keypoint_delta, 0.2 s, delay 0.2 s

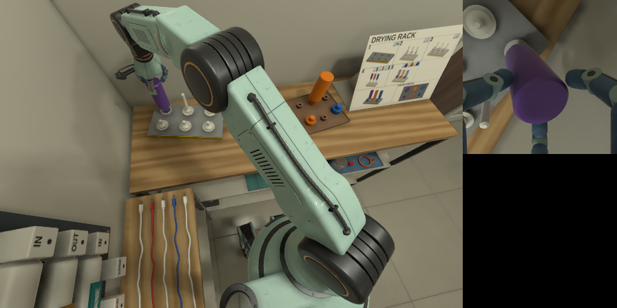R -294 522 549, -19 96 21, -18 -24 95, 59, tips 0 -38 146, 32 19 146, -32 18 147. Base. Head -14 64. Camera 1507, 0 90 44, 100 0 0

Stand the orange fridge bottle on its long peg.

R539470503502503492499498510t500496500i504502500m495503500 B500500500
